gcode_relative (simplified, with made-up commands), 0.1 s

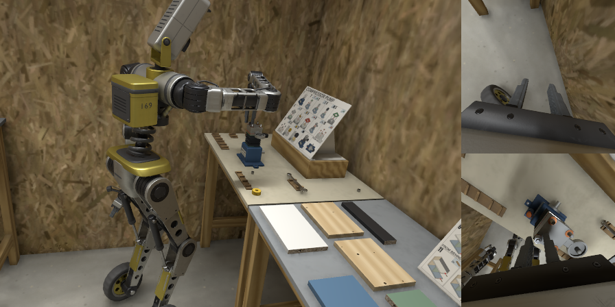R 502 -83 1000, 0 0 -100, 36 -93 0, 21. L 20 360 420, -22 40 -89, 83 56 4, 40. Base. Camera -707 -1142 1448, 67 64 -36, 72 -69 11

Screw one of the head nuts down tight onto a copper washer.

T1 G91 G1 X0.0 Y0.0 Z0.0 A0.0 B0.0 C-1.0 S21.4
